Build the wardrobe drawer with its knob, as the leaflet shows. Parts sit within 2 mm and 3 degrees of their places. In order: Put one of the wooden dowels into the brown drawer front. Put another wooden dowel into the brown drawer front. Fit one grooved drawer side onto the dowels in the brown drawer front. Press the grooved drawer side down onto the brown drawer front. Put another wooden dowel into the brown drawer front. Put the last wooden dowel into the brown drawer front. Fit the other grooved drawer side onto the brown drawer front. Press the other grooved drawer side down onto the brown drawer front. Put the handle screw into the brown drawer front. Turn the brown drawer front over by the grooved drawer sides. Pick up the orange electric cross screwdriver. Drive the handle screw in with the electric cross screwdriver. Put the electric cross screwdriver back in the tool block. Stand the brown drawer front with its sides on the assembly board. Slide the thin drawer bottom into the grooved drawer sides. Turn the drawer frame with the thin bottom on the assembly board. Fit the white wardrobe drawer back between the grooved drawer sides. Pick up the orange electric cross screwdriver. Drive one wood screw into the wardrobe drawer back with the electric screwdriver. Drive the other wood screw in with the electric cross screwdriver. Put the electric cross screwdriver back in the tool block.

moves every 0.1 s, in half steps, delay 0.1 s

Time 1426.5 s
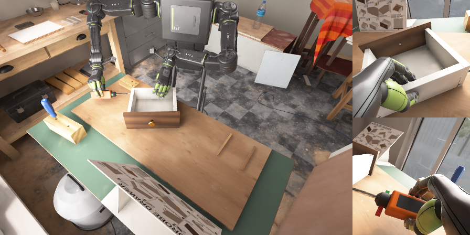C548 R406674455527580446490447416035t506521624i522569625m504571625r490543556l478542551e387603559 L476671459459591493497506600008t515463623i524440625m503440625r488417622l470415610e565622455

hold
hold
hold
hold
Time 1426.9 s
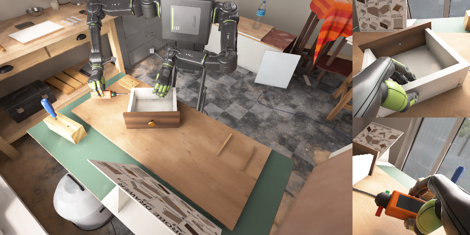C548 R406674455527580446490447416035t506521624i522569625m504571625r490543556l478542551e387603559 L476671459459591493497506600008t515463623i524440625m503440625r488417622l470415610e565622455

hold
hold
L484512502
hold
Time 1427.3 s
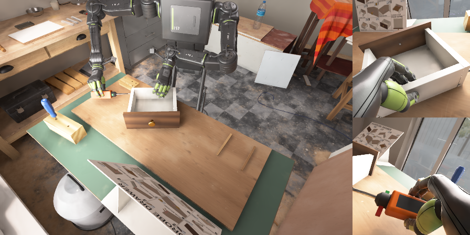C548 R406674455527580446490447416035t506521624i522569625m504571625r490543556l478542551e388603559 L476671459459591493497506600008t515463623i524440625m503440625r488417622l470415610e565622455

hold
R524502498
hold
hold
